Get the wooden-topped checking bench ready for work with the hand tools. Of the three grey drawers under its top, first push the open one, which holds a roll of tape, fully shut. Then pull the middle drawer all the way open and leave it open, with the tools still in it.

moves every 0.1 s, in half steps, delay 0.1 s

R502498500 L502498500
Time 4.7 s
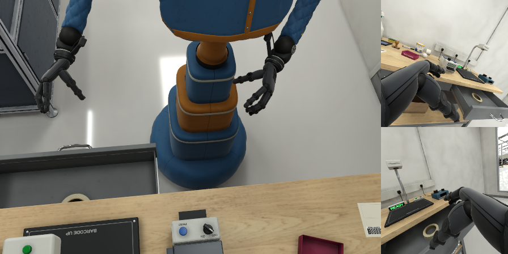C562 R411731391536553423424469443096t517487622i529606624m506607625r482607621e435673499 L552731404415542468474519595096t517513622i529394624m506393625r482393621e619684503

R502502500 L502502500
R500512500e494512500 L502514500e506514496
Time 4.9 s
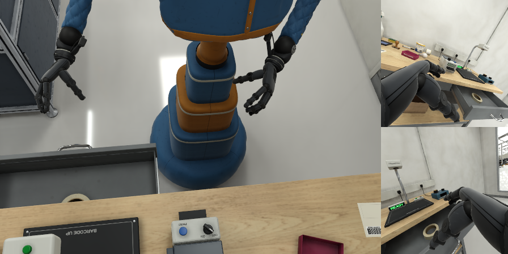C562 R411732391536553423424469443096t517487622i529606624m506607625r482607621e435673499 L552731404415542468474519595096t517513622i529394624m506393625r482393621e619684503

R500526500e490524500 L500528500e510530494
R502538500e492534500 L500540500e510540494
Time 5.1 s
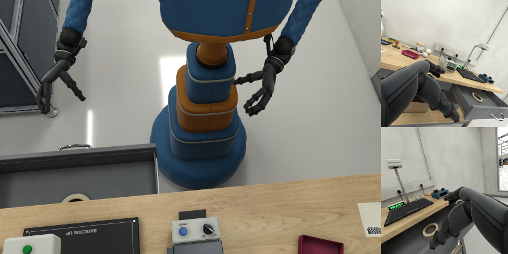C562 R411735390536553423424469443096t517487622i529606624m506607625r482607621e434675499 L552734404415542468473519594096t517513622i529394623m506393625r482393621e620688502

R502548500e494540496 L500548500e506542494
R500552502e494542494 L502550500e504544494
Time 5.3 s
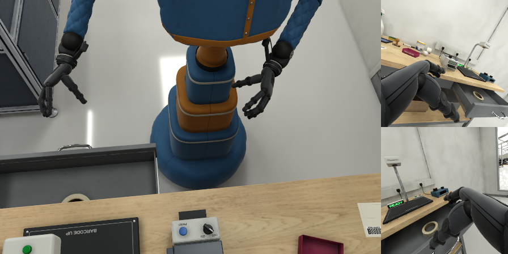C562 R411740391536553423424469443096t517487622i529606624m506607625r482607621e434680498 L552740404415542468474519595096t517513622i529394624m506393625r482393621e620692501

R500544500e496540498 L502542500e504542496
R502540500e496538498 L502540500e506540496
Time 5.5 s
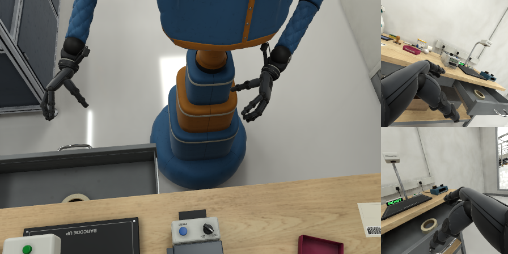C562 R411746391536553423424469443096t517487622i529606624m506607625r482607621e433684498 L552745404415542468474519594096t517513622i529394623m506393625r482393621e621697501

R502538500e496536498 L502540500e504540496
R502536500e496536500 L500538500e504538498
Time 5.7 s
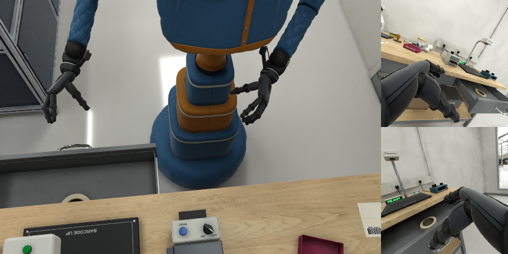C562 R411750391536553423424469443096t517487622i529606624m506607625r482607621e433689498 L552750404415541468473519594096t517513622i529394623m506393625r482393621e621702500

R502534500e496536500 L500536502e506538498
R500538500e496536500 L502538502e506538498
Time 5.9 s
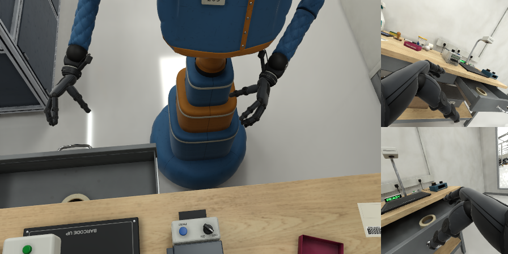C562 R411754390536553423424469443096t517487622i529606623m506607625r482607621e432693498 L552754404415542468474519595096t517513622i529394623m506393625r482393621e622706500

R500538500e496536500 L502538500e504540498
R502536500e496536500 L500536500e504540498
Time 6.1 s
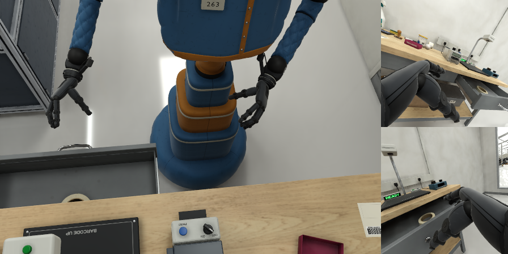C562 R411759390536553423424469443096t517487622i529606623m506607625r482607621e432697498 L552758404415542468474519595096t517513622i529394624m506393625r482393621e622710500

R502528500e496532504 L500528500e508538500
R500514500e496520504 L502516500e508526500
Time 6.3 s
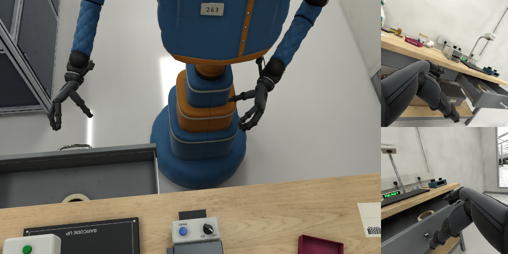C562 R411763390536553423424469443096t517487622i529606624m506607625r482607621e431700498 L552762404415542468474519594096t517513622i529394623m506393625r482393621e623714500

Re496506502 Le504508500
hold
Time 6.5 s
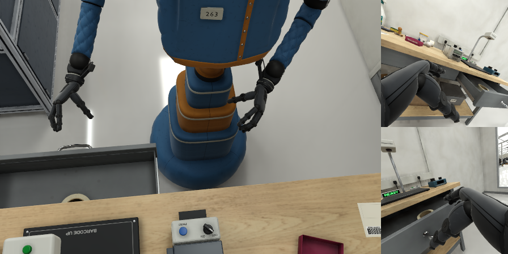C562 R411763390536553423424469443096t517487622i529606623m506607625r482607621e431701498 L552762404415542468474519594096t517513622i529394623m506393625r482393621e623716500

hold
hold
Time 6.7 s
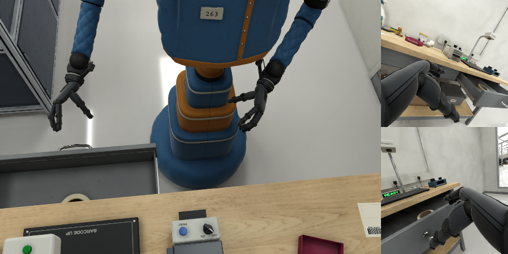C562 R411763390536553423424469443096t517487622i529606624m506607625r482607621e431701498 L552763404415542468474519595096t517513622i529394623m506393625r482393621e623715500

hold
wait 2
Le488502508
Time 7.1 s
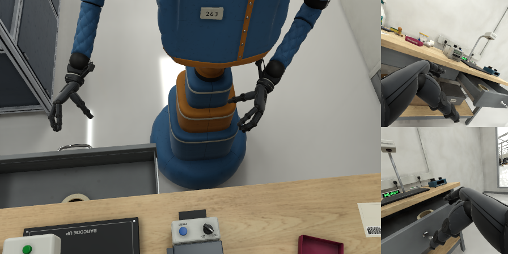C562 R411763390536553423424469443096t517487622i529606624m506607625r482607621e431701498 L552763404415542468474519595096t517513622i529394623m506393625r482393621e623716500

hold
Le484502511
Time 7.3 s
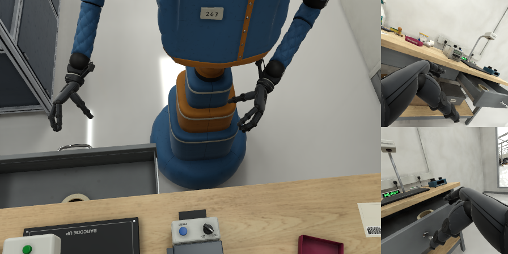C562 R411763390536553423424469443096t517487622i529606623m506607625r482607621e431701498 L552763404415542468474519595096t517513622i529394623m506393625r482393621e622716501

hold
Le482500509
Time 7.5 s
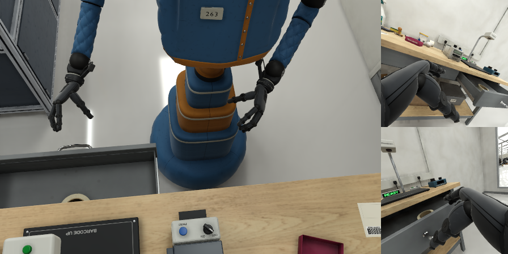C562 R411763390536553423424469443096t517487622i529606624m506607625r482607621e431701498 L552763404415542468474519594096t517513622i529394623m506393625r482393621e620716502

hold
Lt500499501i500501501m500502500r500502500e482502509
